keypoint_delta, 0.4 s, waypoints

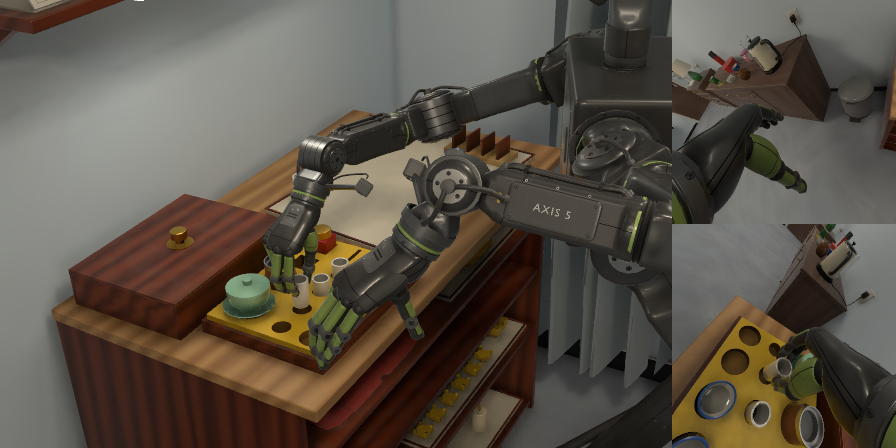R -114 859 1346, 0 100 -1, -60 -1 -80, 24, tips 15 27 124, 24 67 125, 6 66 125, -10 42 56, -22 42 51. L 1 653 892, 0 100 0, 98 0 21, 96, tips 15 12 123, 21 -106 124, 4 -106 125, -13 -107 122, -28 -104 102. Base. Camera 1750, -3 49 87, 100 6 0

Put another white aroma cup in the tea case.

R504514505486499486504499509t502514497i499492498m500495498r500500500l500500500 L500500500 B500500500
